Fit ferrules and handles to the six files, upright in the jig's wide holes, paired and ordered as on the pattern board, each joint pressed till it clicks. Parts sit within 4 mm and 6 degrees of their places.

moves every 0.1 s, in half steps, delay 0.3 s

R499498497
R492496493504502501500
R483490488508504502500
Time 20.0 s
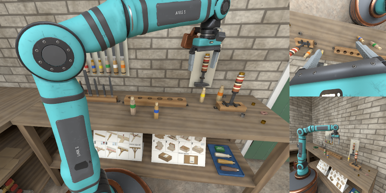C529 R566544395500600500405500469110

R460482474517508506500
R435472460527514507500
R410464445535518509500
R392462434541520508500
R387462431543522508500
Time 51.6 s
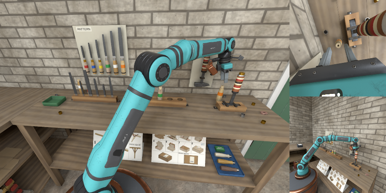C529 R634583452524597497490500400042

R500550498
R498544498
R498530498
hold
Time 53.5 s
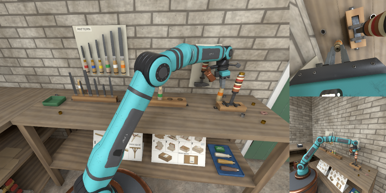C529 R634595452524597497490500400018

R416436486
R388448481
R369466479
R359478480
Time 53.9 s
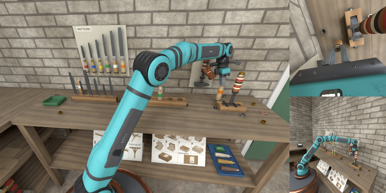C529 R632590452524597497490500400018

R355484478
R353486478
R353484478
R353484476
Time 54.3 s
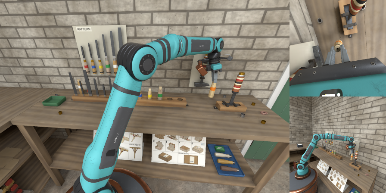C529 R614583449525597497490500400018

R353484478
R355486476
R359486478
R369486479
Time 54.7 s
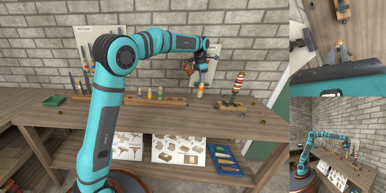C529 R592581446525597497490500400018

R394488484
R424490487
R455494492
hold
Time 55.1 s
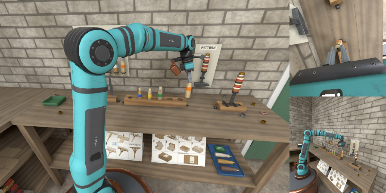C529 R570580443525597497490500400018

hold
hold
hold
R498506496
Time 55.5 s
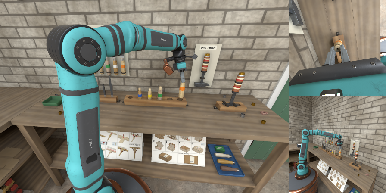C529 R561579442525597497490500400018

R498516496
R500528496
R500536498
R500546498
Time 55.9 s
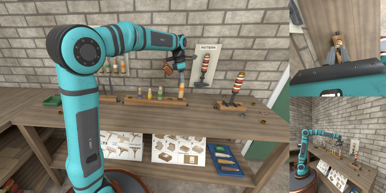C529 R561579442524597497490500400018

R498552498
R498548498
R498542498
R500526498
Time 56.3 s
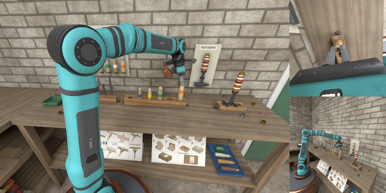C529 R561585442524597497490500400018

R500514498500500500522
hold
hold
hold
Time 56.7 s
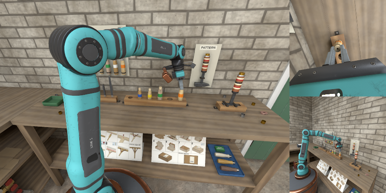C529 R561592442524597497490500400022

hold
hold
hold
hold
R498482496
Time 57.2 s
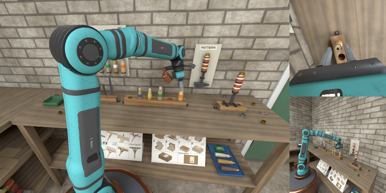C529 R561592442524597497490500400040

R494466499
R470442501502498498500
R440428506502496498500
R403430514502492496500
R375442517500488496496
R357456522500486496500
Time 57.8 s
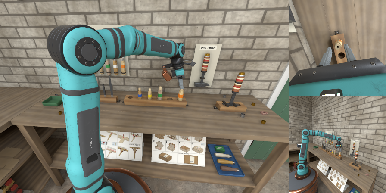C529 R560589442524597497490500400040

R349464522500484496500
R347468521500484496500
R345468522500484496500
R344470523500486496500
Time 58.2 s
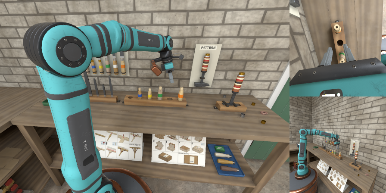C529 R544580445527596499495500400036

R344470522500486498500
R345470523502486498500
R345470522502484498500
R344470521502484496500
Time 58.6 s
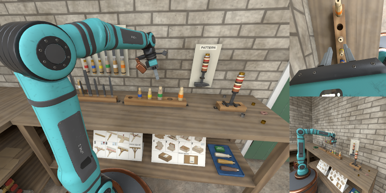C529 R518575449530595501504500400036

R343470522500484496500
R344470523500486496500
R344470524500486498500
R345470523500486498500
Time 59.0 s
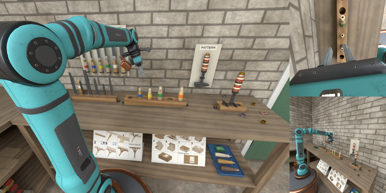C529 R495570452532595504512500401036

R344470524501484496500
R345470524501484496500
R344470524503484496500
R345470523502484499500
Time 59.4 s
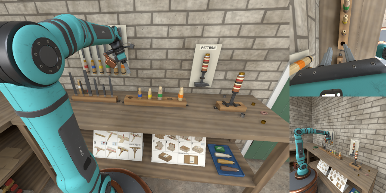C529 R471566456533594506519500402036

R343470524502484499500
R344470523501486498500
R344470525501486496500
R343472523501486496500
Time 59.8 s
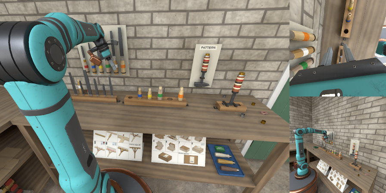C529 R448562460535593510528500404036

R344472525501484496500
R344470525501484496500
R344470526501484496500
R343470525503486497500
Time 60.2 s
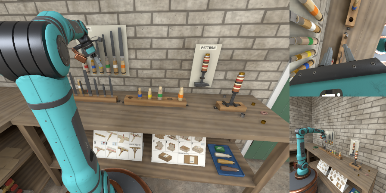C529 R424558464536592513535500406036

R343472526503486497500
R345472526503484497500
R348472532502484496500
R351472544502484496500
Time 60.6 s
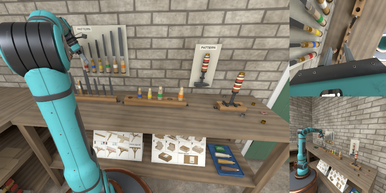C529 R401553468537591517542500409036

R363476559501486498500
R397494583501490498500
R437520600
R475564592
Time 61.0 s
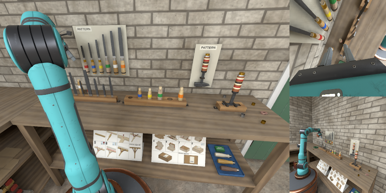C529 R378549473538590521549500413036

R494604571502498501500
R503634542
R504648521
R502650508
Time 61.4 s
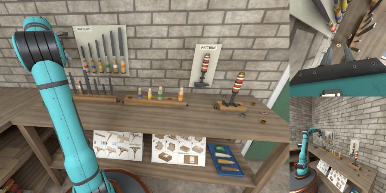C529 R367553487538590522552499415036

R503642502
R503616499
R502584497
R502550497
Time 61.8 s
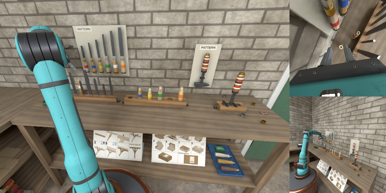C529 R367575491537590523553500415036

hold
hold
hold
hold
